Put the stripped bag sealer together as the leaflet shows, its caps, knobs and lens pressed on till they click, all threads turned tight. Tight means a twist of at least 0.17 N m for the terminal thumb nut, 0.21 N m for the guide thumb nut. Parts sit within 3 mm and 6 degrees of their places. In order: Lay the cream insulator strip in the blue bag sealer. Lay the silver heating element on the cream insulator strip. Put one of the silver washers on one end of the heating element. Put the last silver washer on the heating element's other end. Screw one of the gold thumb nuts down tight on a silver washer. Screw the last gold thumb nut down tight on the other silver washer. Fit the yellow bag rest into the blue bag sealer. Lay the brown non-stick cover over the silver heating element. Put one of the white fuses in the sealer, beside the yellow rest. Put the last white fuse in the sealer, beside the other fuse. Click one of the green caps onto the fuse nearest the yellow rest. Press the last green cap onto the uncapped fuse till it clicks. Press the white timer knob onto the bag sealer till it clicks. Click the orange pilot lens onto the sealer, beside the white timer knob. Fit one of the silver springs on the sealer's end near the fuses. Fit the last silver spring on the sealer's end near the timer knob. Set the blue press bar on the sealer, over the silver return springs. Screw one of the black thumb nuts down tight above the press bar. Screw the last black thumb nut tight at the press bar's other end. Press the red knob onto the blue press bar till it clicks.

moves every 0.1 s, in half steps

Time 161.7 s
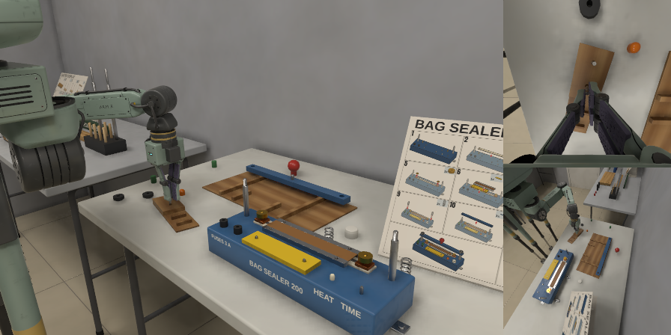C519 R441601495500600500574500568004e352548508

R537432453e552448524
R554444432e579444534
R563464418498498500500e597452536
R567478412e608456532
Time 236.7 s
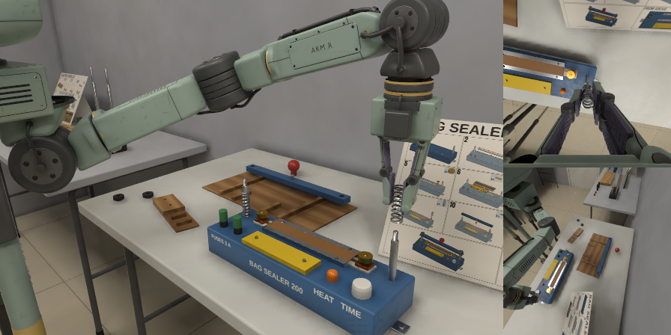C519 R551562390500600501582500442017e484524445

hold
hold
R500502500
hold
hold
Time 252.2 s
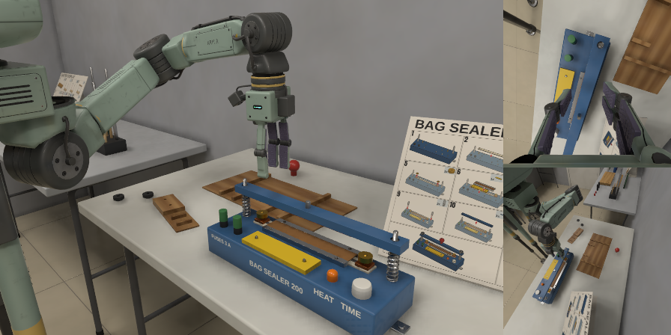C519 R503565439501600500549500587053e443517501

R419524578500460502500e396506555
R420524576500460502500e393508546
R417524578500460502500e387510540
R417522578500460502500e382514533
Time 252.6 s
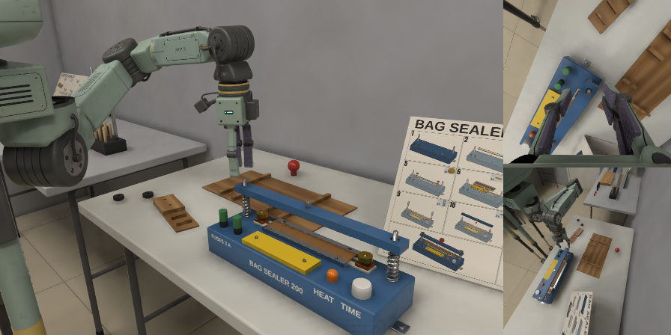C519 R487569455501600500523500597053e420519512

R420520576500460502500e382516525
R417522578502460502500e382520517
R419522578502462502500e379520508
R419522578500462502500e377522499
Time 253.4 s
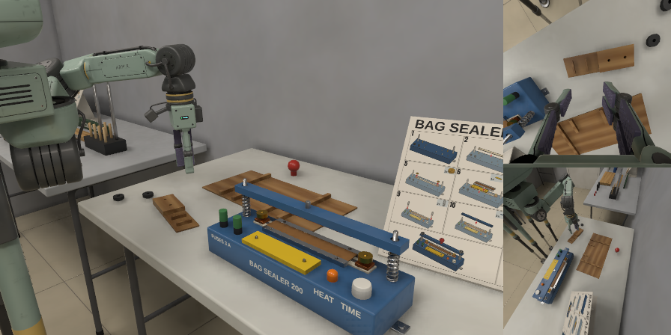C519 R456578485501600500471501596053e370528513

R420522576500462502500e400522459
R420522576500462502500e405526456
R422520575502462500500e416522453
R422520575502460500500
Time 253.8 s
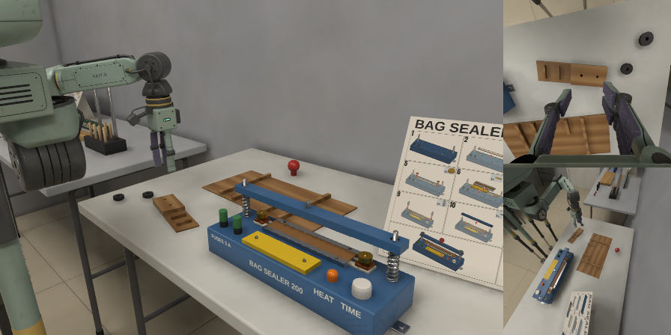C519 R438583503501600500443501582053e350534504

R420522576502460502500
R419526578500462502500
R427530572502464502500e452518459
R448536552502474500500e468518470
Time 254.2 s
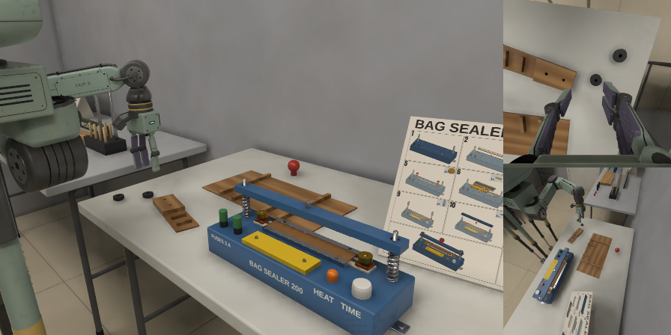C519 R422588518500600499423501564053e337540494

R471536528502486500500e483512484
R489524512e493508494
Re500504500
hold
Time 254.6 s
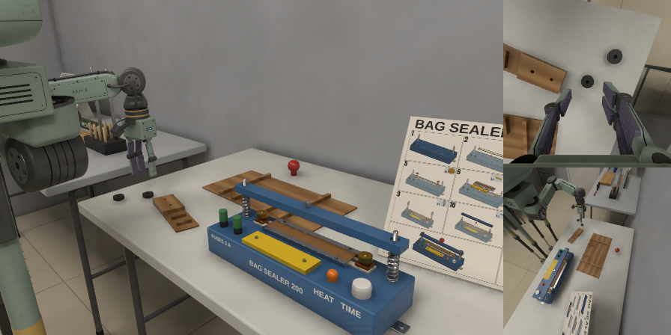C519 R419592521500600500421500561053e334542492

hold
hold
R500500500500498500500
hold
hold
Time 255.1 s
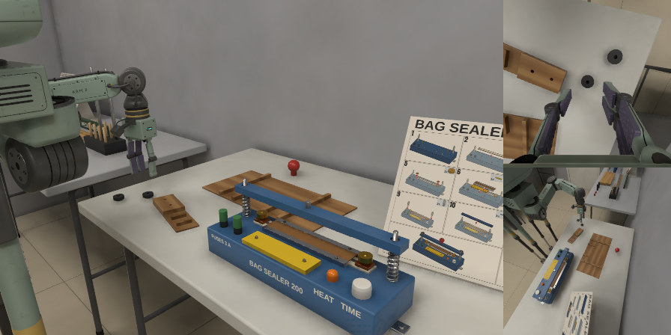C519 R419592521500600500420500560053e334542492

R500520500
R498542500
R498566500
R498576500e494534499
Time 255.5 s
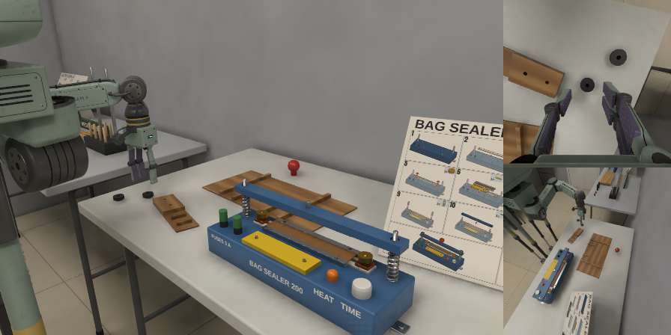C519 R419600521500600500420500560053e334546492

R500564498
R498540500
R498520500
hold
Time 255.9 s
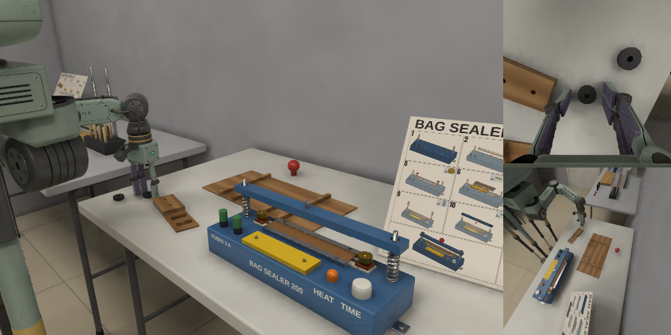C519 R419610520500600500420500560053e333551492

hold
R500498500500500500471
hold
hold
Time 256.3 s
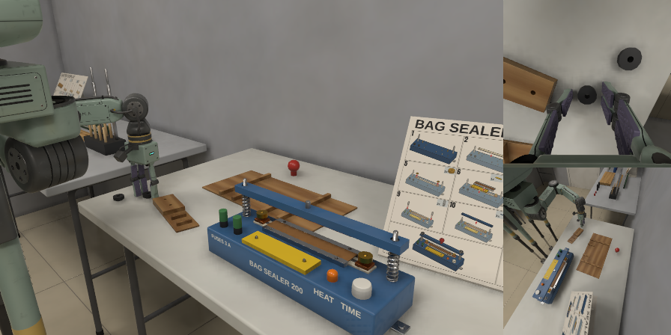C519 R419610520500600500420500560045e333551492

hold
hold
hold
hold
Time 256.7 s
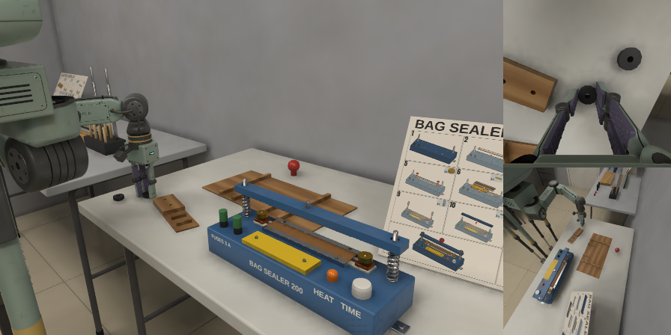C519 R419610520500600500420500560029e333550492

R500502500500500500492
hold
hold
hold
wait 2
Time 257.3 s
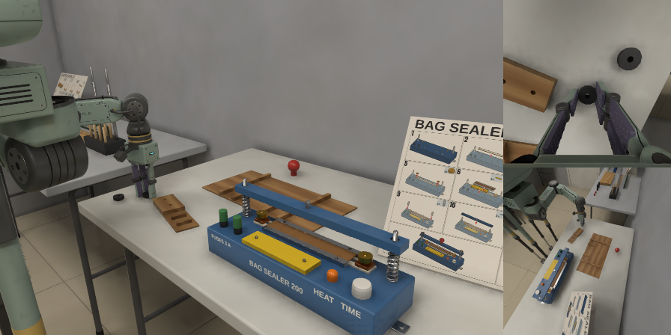C519 R419610520500600500420500560029e333550492

hold
hold
R505484497500498500504
R513464489500494500500
R536448469500486500500
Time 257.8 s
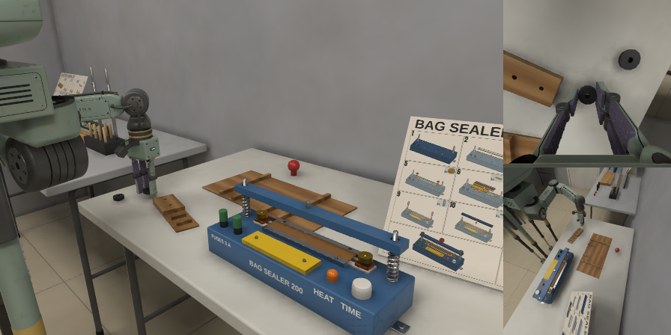C519 R421605519500600500418500558029e334549493

R556446449500476500500e538454531
R571450438500470500500
R576454433500466500500
R577458431498466500500
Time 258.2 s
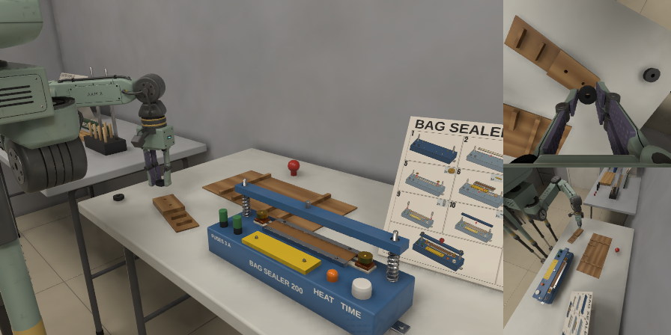C519 R435595506500600501408499539029e343540500

R577458429498464500500e574448543
R577458429498464500500e578442538
R579458429498464498500e588436530
R579460431498466498500e590450528
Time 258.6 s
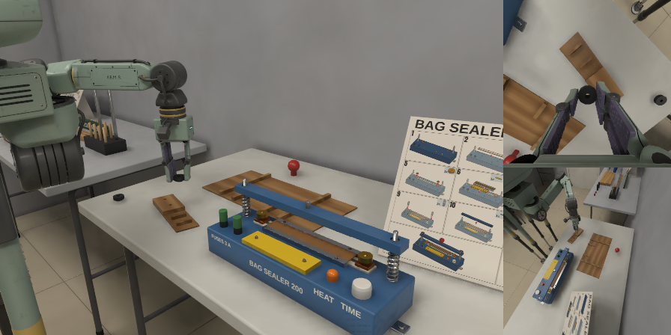C519 R451586492500600501401499515029e360528508

R579458431498466500500e601474535
R579458429498466500500e606480532
R579458429498464500500e610488529
R577458431500464498500e616496522
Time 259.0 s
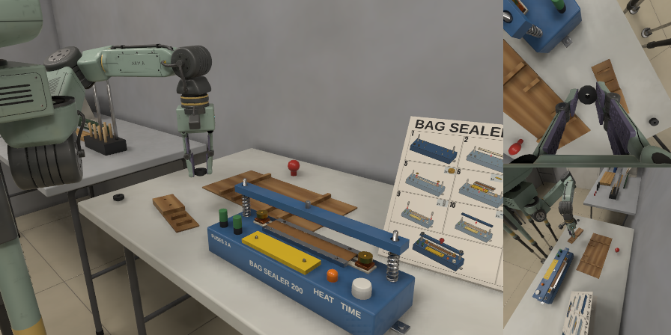C519 R467577477499600500401499490029e382522514

R577460431500466498500e616494513
R577460431500466500500
R577460431500466500500e607468487
R574464433500466498500e606480483
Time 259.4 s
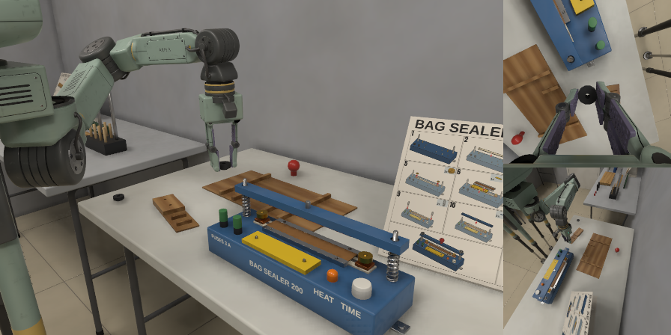C519 R482569462499600500406499466029e406517514

R572472436498468498500
R553492454498476498500
R533510470500484498500
R513514489
